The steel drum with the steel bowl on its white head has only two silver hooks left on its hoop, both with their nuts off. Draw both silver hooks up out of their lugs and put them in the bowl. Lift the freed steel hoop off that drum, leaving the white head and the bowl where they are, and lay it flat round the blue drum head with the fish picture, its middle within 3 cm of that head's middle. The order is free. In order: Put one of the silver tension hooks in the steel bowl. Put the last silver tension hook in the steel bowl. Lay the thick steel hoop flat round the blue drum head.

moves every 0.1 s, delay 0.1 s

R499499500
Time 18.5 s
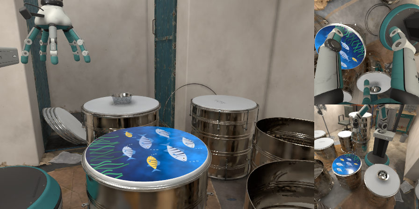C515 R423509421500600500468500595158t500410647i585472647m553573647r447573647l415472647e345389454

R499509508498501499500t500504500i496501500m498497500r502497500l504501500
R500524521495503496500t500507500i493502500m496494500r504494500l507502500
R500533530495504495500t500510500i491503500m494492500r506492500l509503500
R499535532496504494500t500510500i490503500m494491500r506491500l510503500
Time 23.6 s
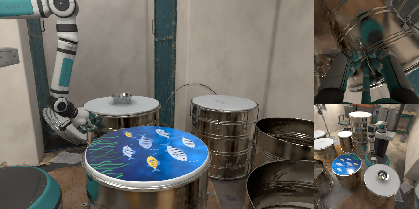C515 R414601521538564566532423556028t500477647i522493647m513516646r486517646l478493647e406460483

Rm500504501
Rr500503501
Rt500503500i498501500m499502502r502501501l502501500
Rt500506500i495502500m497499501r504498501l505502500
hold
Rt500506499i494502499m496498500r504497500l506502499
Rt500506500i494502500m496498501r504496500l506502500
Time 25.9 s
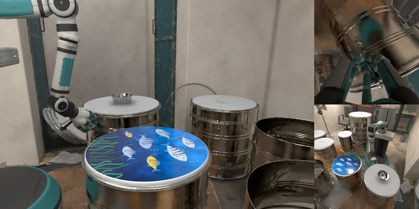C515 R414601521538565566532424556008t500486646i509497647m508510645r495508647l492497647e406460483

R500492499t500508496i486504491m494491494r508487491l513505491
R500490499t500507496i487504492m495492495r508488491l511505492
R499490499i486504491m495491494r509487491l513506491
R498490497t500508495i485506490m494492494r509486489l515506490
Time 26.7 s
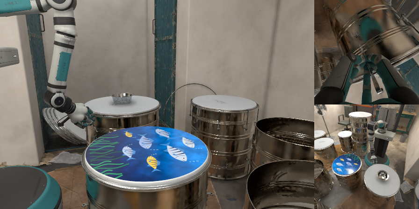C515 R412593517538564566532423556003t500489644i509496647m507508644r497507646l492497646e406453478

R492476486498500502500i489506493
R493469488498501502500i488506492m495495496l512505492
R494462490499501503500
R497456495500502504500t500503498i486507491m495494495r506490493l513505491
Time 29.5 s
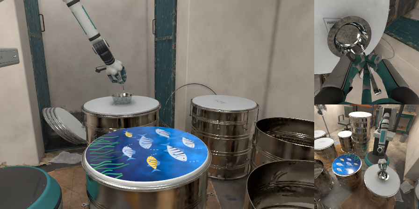C515 R447548573532577555575444535005t500488645i509497647m507508644r496506647l492496647e377418503

R499499498i488504492l510505493
hold
Rt500503498i487505492l510504493
R500498499
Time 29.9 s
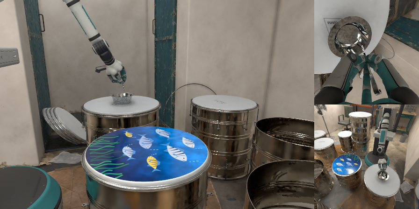C515 R447548572532577555575444535003t500490645i509496647m506508644r496506646l493496646e377418503

hold
R500505499500499499500
R500518500500498498500l510503494
R500526501500497497500
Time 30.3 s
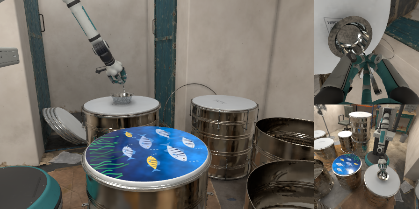C515 R447552573532576556573443536003t500489644i509496647m506508644r496506646l493496646e379420504

R500527501500497497500t500502499
R500523500i487506492
R499518499500499499500
R499511499
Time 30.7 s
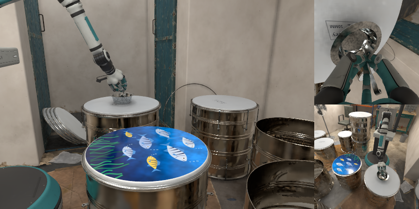C515 R447563573533576557570441539003t500489645i509496647m506508644r495505646l493496646e383428507

hold
R499500499r506492494
hold
hold
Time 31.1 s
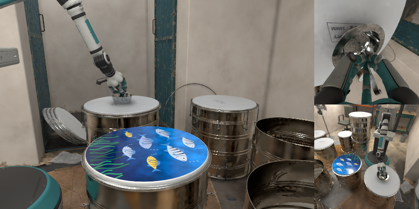C515 R447564573533576557570440539003t500489645i509496647m506508644r496505646l493496646e383429508

Rt500501499i493503496m498498498r503496497l505502497
Rt500501500i499500500m501500500r500500501l500501500
Rt500499500i501500500r500501500l499500500
Rm501500500r500501500
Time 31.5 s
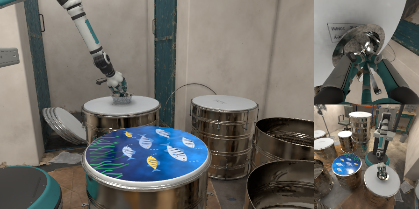C515 R447564573533576557570440539005t500489645i510496648m507509644r495507647l491496647e383429508

Rt500498500i501500499m500501500l499499499
Ri501500499m501501499r499501499
Rt500495500i504499499m502504500r497504499l495498500
Rt500491501i510497500m505508501r493510500l489497500
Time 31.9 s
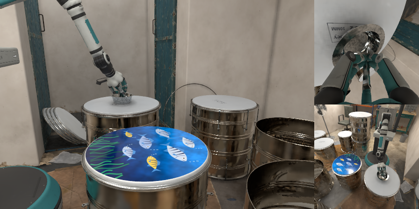C515 R447564573533576557570440539009t500486645i512495647m508510644r494508646l490495646e383429508

Rt500490501i510497500m506509502r493511500l489498500
Ri508498500l491499501
Rt500496501m502503502
Rt500499501m500501501
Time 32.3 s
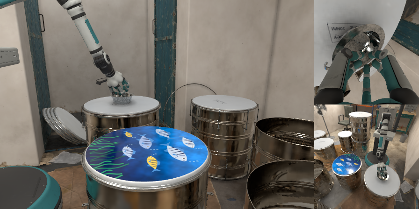C515 R447564573533576557570440539030t500476646i521493647m514519646r487518646l479493646e383429508

R498491498t500501500
R495476495501501501500t500501500
R488471492502502502500
R477478490503504504500
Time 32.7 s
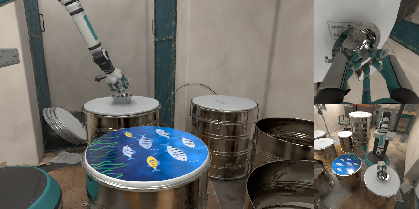C515 R444556571533575557572441537031t500477647i522493647m513519647r487519646l479493647e380422505

R469490491503506505500
R465501491504507506500
R462507491504507506500
R461509491503507505500
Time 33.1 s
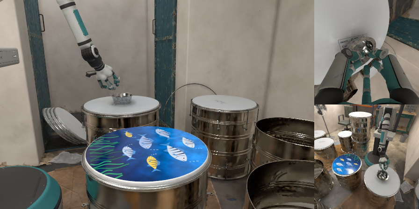C515 R429556568532575558580446526031t500477647i522493647m513519647r487519646l479493647e374416505

R461509492502507504500
R460509492501506503500
R460509491500506502500
R459509491499506502500
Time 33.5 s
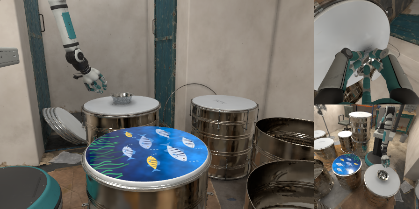C515 R412560564534576556585449517031t500477647i522493647m513519647r487519646l479493647e369415509

R458509491498505501500
R457510491497504499500
R457512491495503497500
R458514491494502496500
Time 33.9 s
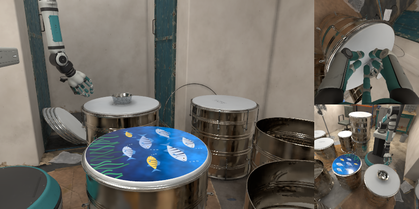C515 R393565560539578549585449513031t500477647i522493647m513519647r487519646l479493647e360415518

R461518492493502494500
R466522494492502491500
R473528495491502489500
R481532497491503488500
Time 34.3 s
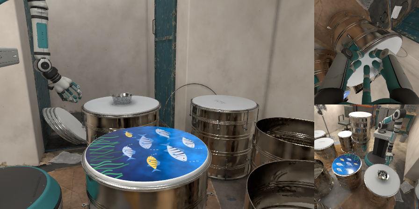C515 R378575557550577538578440518031t500477647i522493647m513519647r487519646l479493647e347425533

R489535499492505487500
R497537500493506487500
R502536501495507488500
R506534502496508489500
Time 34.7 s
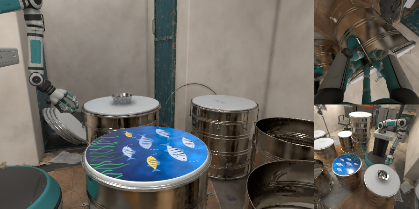C515 R377592557567569525567428519031t500477647i522493647m513519647r487519646l479493647e336446547

R506525501498507491500
R503511500
hold
hold
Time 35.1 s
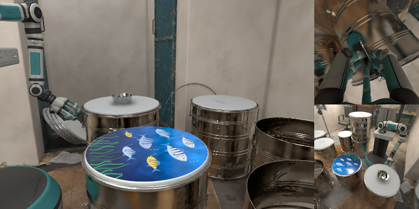C515 R379598557574564520562423516031t500477647i522493647m513519647r487519646l479493647e333456550

hold
R506503502
R512507504
R513506503
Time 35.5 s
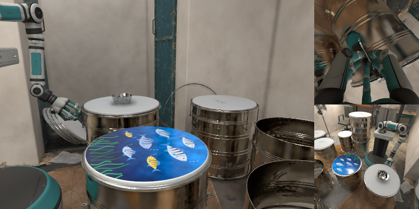C515 R381600558574564520562423516031t500477647i522493647m513519647r487519646l479493647e336458550

R511503502
R506501501500500500500
hold
hold
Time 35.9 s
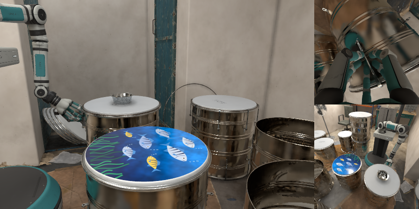C515 R384601559574564520562423516030t500477647i522493647m513518646r487519646l479493647e339459550

Rt500503500i497501500m498498500r501498500l504501500
Rt500505500i495502500m497497500r502497500l505502500
Rt500505500m497496500
Rt500505500i495502500m497496500r502497500l506502499
Rt500505500i495502500m497496500r502497500l506502500
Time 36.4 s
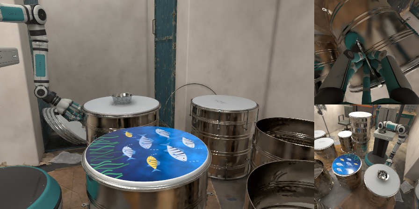C515 R384601559574564520562423516021t500482647i518494647m510515647r488516646l483495647e339459550

Rt500505500i495502500m497496500r502497500
Rt500505500i495502500m497496500r503496500l505501500
Rt500505500i494502500m497496500l506502500
Rt500505500i494502500m497495500r503496500l506502500
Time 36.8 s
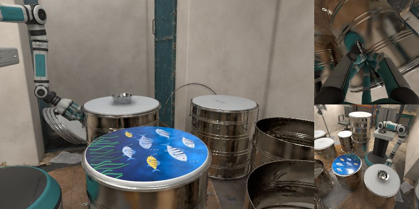C515 R384601559574564520562423516012t500488647i512496647m508511647r491513647l489497647e339459550

Rt500506500i494502499m500499499r500500499l507502501
Rt500500499i492502501r500500499l506502501
Rt500504497i492502497m495493496r503495497l507502495
Rt500508494i488503491m490487492r507490494l512503490
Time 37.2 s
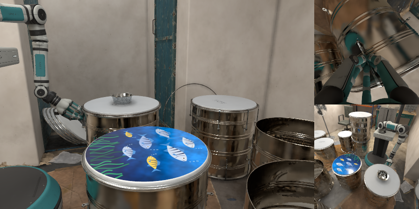C515 R384601559574564520562423516011t500489647i509498650m509511648r491513646l492498650e339459550

Rt500512493i484505486m488484489r510486491l517505486
Rt500509495i486504489m490486491r509489493l515504489
Rt500506497i489504493m491489493r507492495l512504493
Rm491489492l512504492
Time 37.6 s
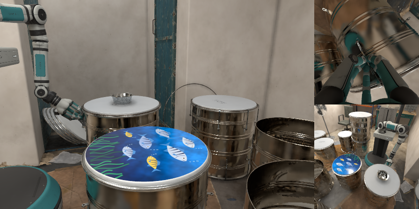C515 R384601559574564520562423516007t500491646i509498647m508510648r492510646l491498648e339459550

Ri489503493
Rl513503492
hold
R498499499m491488492
R497499499
hold
R498499498m491488491
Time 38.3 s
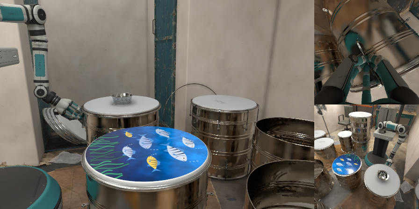C515 R384601559574564520562423516007t500492646i509498647m508510648r492510646l491498648e338459550

R497499498t500507496i488503492m491487491r508492494
R498498499t500508495i486503491m490486489r509490493l515504490
R501495500t500507496i488503492m491488491r507491494l514503491
R502491500t500508496i486503491m490487490r508490493l515504490
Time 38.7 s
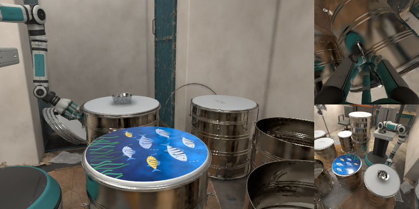C515 R384600559574564520562423516007t500492646i509498647m508510648r492510646l492498647e338458550

R501490499t500506497i489503493m491489492r506492494l513503492
R499491499
R497491499
R493492498
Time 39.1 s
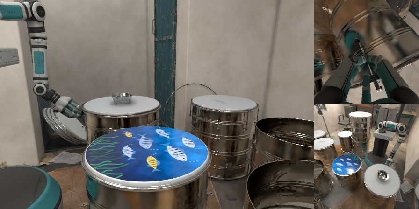C515 R383596559574564520562423516006t500491646i509498647m507510647r492510646l492498647e337454549

R489493496t500500501i499499500m499498499r499502501l502500499
R486490496t500503501
R484485495499501501500
R484479496t500502499i497501498m499497499r500499500l504501498
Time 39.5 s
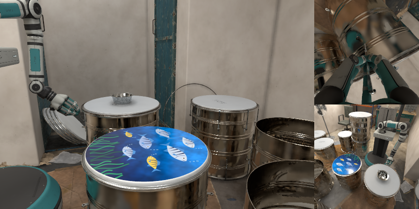C515 R377592557574565519563424516007t500492648i509497647m506510647r492512646l491497648e332450549

R487472496499500502500t500504496i491502495m495493495r504494496l510503494
R490465497500500503500t500508494i486504491m491488492r507489493l515505491
R494460498500501503500t500510493i484505489m490487489r509488491l518505488
R498457499501503503500i484504490m491488491r507491494
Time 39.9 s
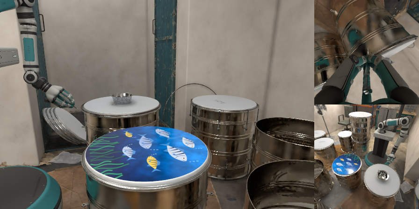C515 R373577556571568518566426516002t500493646i507499646m505507646r494508644l492498647e328433543

R502454500502504502500
R508453501503505502500m491489491l517505489
R513454502505506502500
R520457504506508502500m490489491l518504489
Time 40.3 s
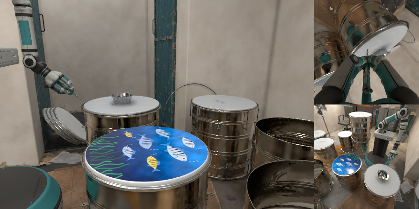C515 R376557557570570517570429508002t500493645i507499646m505508646r494508645l492498647e329413528

R529461506506510502500
R536469508506511503500i485503490
R542478509505512503500
R547487510505512503500l518503488
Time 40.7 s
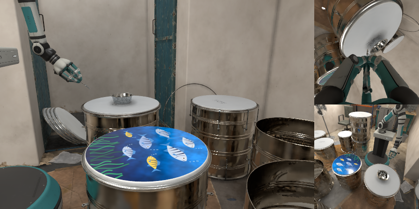C515 R391544560569572511573432490002t500493645i507499646m505508646r494508645l492498647e337404516

R549494511505511503500
R549499510504510502500
R549500510504509502500
R548501510505508502500
